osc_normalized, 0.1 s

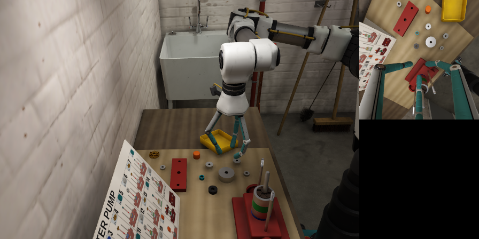R 474 64 227, 1 0 -100, -99 -11 -1, 41, tips 0 -27 199, 24 14 199, -23 14 199. Camera 560 731 788, 7 -83 -56, -100 -5 -5

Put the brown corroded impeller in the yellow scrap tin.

[-0.094, 0.099, 0.078, -0.001, 0.010, 0.010, 0.53, 0.000, 0.000, 0.000, 0.000, 0.000, 0.000, 0.000, 0.000, 0.000]
